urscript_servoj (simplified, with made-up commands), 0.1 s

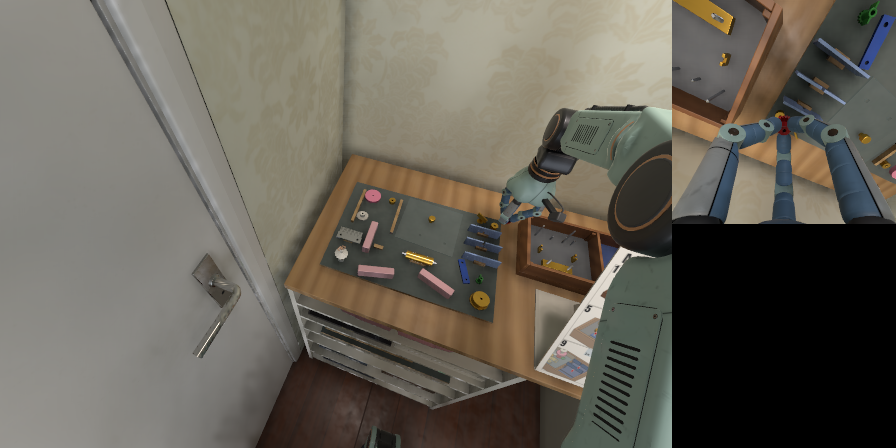R joints 0 46 68 0 58 -91, 613 -1 91, 0 0 -100, -1 100 0, 10, tips 0 -12 146, 11 7 147, -12 7 147. Torso joints 279. Base. Camera 40 236 699, 54 20 -82, 36 -93 0
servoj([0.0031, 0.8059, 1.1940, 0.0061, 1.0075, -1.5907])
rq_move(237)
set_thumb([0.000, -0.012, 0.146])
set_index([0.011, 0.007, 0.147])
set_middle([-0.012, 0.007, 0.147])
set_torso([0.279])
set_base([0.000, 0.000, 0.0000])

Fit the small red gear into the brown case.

servoj([0.0927, 0.8287, 1.1267, 0.0195, 1.0541, -1.9040])
rq_move(255)
set_thumb([0.000, -0.004, 0.142])
set_index([-0.001, 0.001, 0.140])
set_middle([0.001, 0.000, 0.140])
